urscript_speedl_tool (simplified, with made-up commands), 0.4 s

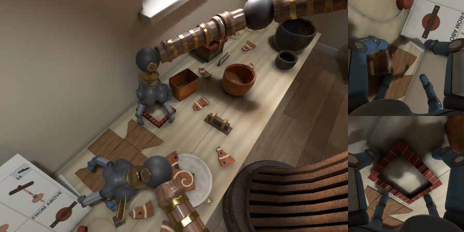R -95 701 504, 0 100 -1, 76 0 -65, 160, tips 0 -90 179, 90 0 179, 0 89 179, -89 0 179. L -262 664 157, -74 67 4, -51 -53 -68, 120, tips 0 70 179, 70 0 179, 0 -70 179, -70 0 179. Base. Camera 720, -1 83 55, 100 2 0

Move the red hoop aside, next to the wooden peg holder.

right: speedl(in_tool([0.000, 0.000, 0.000, 0.00, 0.00, 0.00]), a=5)
right: rq_move(82)
right: set_thumb([0.000, 0.024, 0.000])
right: set_index([-0.040, 0.000, 0.000])
right: set_middle([0.000, -0.031, 0.000])
right: set_ring([0.040, 0.000, 0.000])
left: speedl(in_tool([0.004, -0.004, 0.005, 0.00, 0.00, 0.00]), a=5)
left: rq_move(118)
left: set_thumb([0.000, -0.014, 0.000])
left: set_index([-0.015, 0.000, 0.000])
left: set_middle([0.000, 0.015, 0.000])
left: set_ring([0.015, 0.000, 0.000])
set_base([0.000, 0.000, 0.000])
